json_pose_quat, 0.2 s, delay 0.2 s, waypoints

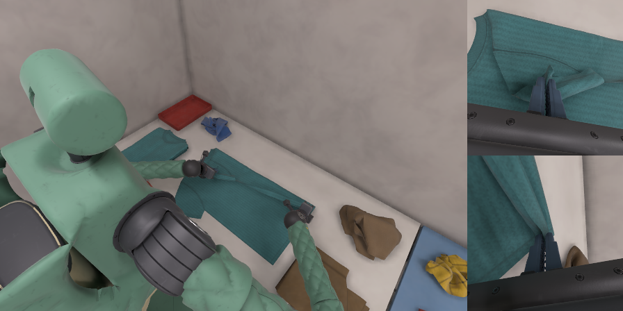R 730 -313 35, 82 0 -58, 58 0 82, 4. L 598 195 51, 71 0 -71, 0 -100 0, 4. Base. Camera -3 -470 1124, 51 45 -73, 66 -75 0
{"right": {"position": [0.730, -0.313, 0.035], "rotation": [0.325, 0.627, 0.629, 0.324], "gripper": 0.004}, "left": {"position": [0.598, 0.195, 0.051], "rotation": [0.002, 0.924, -0.001, 0.381], "gripper": 0.004}, "base": [0.000, 0.000, 0.000]}

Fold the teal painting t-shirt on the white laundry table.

{"right": {"position": [0.730, -0.313, 0.033], "gripper": 0.001}, "left": {"position": [0.598, 0.195, 0.039], "rotation": [0.001, 0.925, -0.001, 0.381], "gripper": 0.005}, "base": [0.000, -0.001, 0.000]}
